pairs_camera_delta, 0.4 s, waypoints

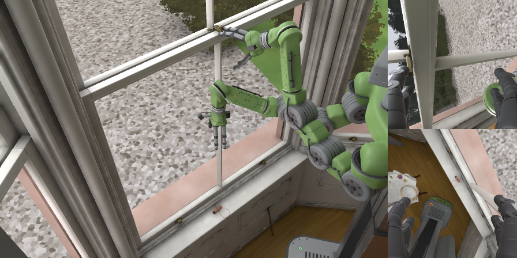R 106 30 1602, 0 75 66, -15 -66 74, 126, tips 18 -74 147, 18 74 147, -18 74 147, -18 -74 147. L 149 -319 1386, -72 3 70, 43 80 42, 126, tips 18 74 147, 18 -76 146, -18 -74 147, -18 74 147. Camera 2399, -6 -71 -70

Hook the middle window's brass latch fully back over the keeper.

R: position x=+5 y=-3 z=-1 rotation rx=+0.0 ry=+0.0 rz=+0.3 | L: position x=+64 y=-4 z=-51 rotation rx=+0.8 ry=-0.2 rz=-1.5 thumb thumb_x=+0 thumb_y=+0 thumb_z=+0 index index_x=+0 index_y=-1 index_z=-1 middle middle_x=+0 middle_y=+0 middle_z=+0
